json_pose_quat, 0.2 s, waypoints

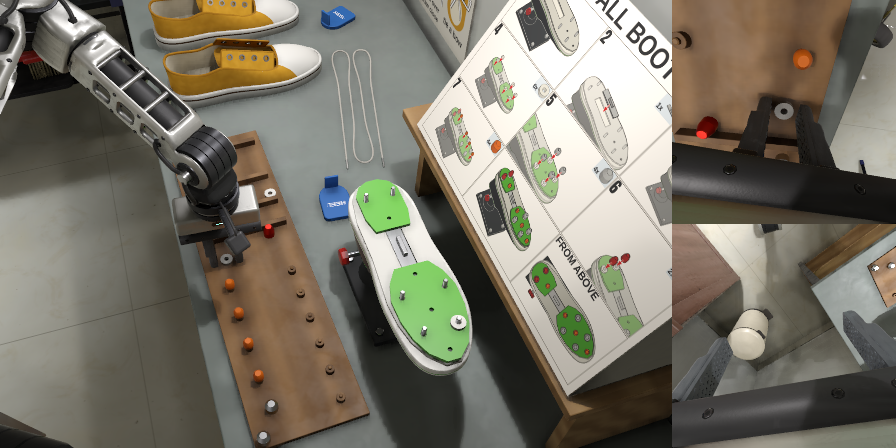R 321 -98 355, 0 0 -100, 0 100 0, 110. L 264 410 21, 0 0 -100, -95 -32 0, 26. Base. Camera 474 -176 873, -5 61 -79, 100 9 0
{"right": {"position": [0.321, -0.098, 0.355], "rotation": [0.000, 0.001, 1.000, 0.001], "gripper": 0.110}, "left": {"position": [0.264, 0.410, 0.021], "rotation": [0.001, -0.813, 0.582, 0.001], "gripper": 0.026}, "base": [0.000, 0.000, 0.000]}

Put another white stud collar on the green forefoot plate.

{"left": {"rotation": [0.001, -0.812, 0.583, 0.002], "gripper": 0.000}}
